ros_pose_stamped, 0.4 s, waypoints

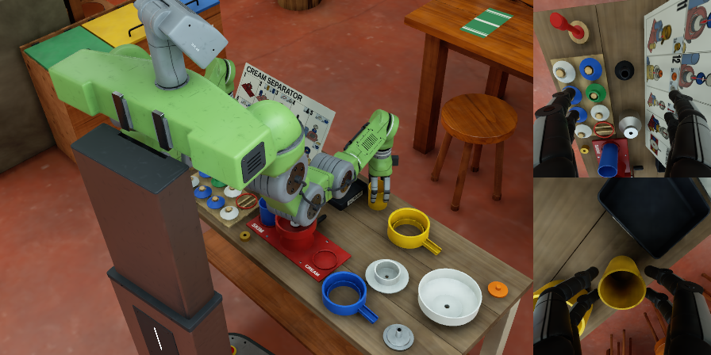R 622 -152 803, 0 0 -100, 82 58 0, 64, tips 19 -40 146, 18 39 147, -18 40 147, -18 -40 147. L 490 331 888, 0 0 -100, 96 -29 0, 126, tips 18 74 147, 18 -74 147, -18 -74 147, -18 74 147. Base. Camera -639 -827 2174, 55 49 -68, 62 -78 -7
right_pose: {position: {x: 0.6216, y: -0.1524, z: 0.8032}, orientation: {x: -0.460, y: -0.888, z: 0.000, w: 0.001}}
right_gripper: {position: 0.0636}
right_thumb: {thumb_x: 0.0188, thumb_y: -0.0402, thumb_z: 0.1464}
right_index: {index_x: 0.0184, index_y: 0.0394, index_z: 0.1466}
right_middle: {middle_x: -0.0184, middle_y: 0.0398, middle_z: 0.1467}
right_ring: {ring_x: -0.0184, ring_y: -0.0398, ring_z: 0.1467}
left_pose: {position: {x: 0.4899, y: 0.3313, z: 0.8879}, orientation: {x: -0.804, y: -0.595, z: 0.000, w: 0.002}}
left_gripper: {position: 0.1261}
left_thumb: {thumb_x: 0.0184, thumb_y: 0.0740, thumb_z: 0.1466}
left_index: {index_x: 0.0184, index_y: -0.0741, index_z: 0.1465}
left_middle: {middle_x: -0.0184, middle_y: -0.0741, middle_z: 0.1465}
left_ring: {ring_x: -0.0184, ring_y: 0.0741, ring_z: 0.1465}
base: {forward: 0.0000, left: 0.0000, turn_left: 0.000}

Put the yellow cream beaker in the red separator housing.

right_pose: {position: {x: 0.6213, y: -0.1525, z: 0.8026}, orientation: {x: -0.460, y: -0.888, z: 0.000, w: 0.000}}
right_gripper: {position: 0.0556}
right_thumb: {thumb_x: 0.0188, thumb_y: -0.0353, thumb_z: 0.1464}
right_index: {index_x: 0.0184, index_y: 0.0349, index_z: 0.1466}
right_middle: {middle_x: -0.0184, middle_y: 0.0350, middle_z: 0.1467}
right_ring: {ring_x: -0.0184, ring_y: -0.0349, ring_z: 0.1467}
left_pose: {position: {x: 0.4895, y: 0.3314, z: 0.8881}, orientation: {x: -0.804, y: -0.595, z: 0.000, w: 0.001}}
base: {forward: 0.0001, left: -0.0001, turn_left: 0.000}
